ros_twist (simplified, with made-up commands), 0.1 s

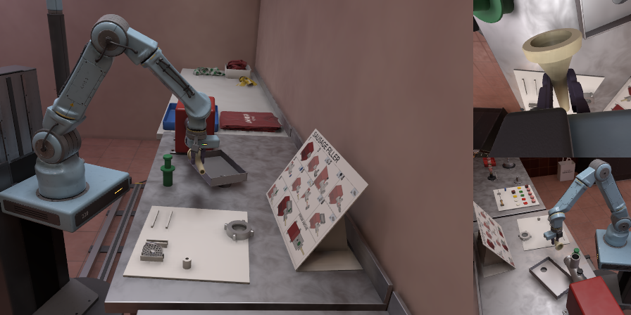R 467 181 962, -4 2 -100, 81 58 -2, 20. Base. Camera 951 -896 1487, -27 88 -39, 94 32 7

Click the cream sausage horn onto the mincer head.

twist: {linear: {x: -0.130, y: 0.175, z: 0.016}, angular: {x: -0.10, y: -0.04, z: -0.51}}
gripper: {position: 0.000}
cmd_vel: {linear: {x: 0.000, y: 0.000}, angular: {z: 0.00}}
